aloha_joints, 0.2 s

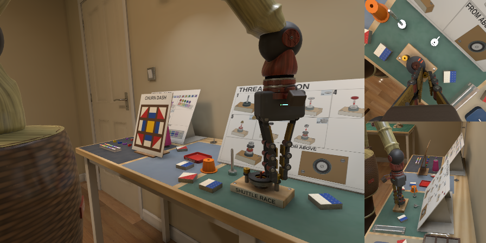R joints 15 28 33 81 0 38 -84, 623 -161 67, -1 0 -100, 93 -36 -1, 13. Torso joints 248. Base. Camera 271 -515 251, 34 93 -13, 93 -35 -5
[0.266, 0.494, 0.575, 1.405, 0.001, 0.672, -1.465, 0.10, 0.248, 0.000, 0.000, 0.000]

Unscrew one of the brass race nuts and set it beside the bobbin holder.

[0.265, 0.490, 0.574, 1.408, -0.007, 0.674, -1.999, 0.00, 0.248, 0.000, 0.000, 0.000]
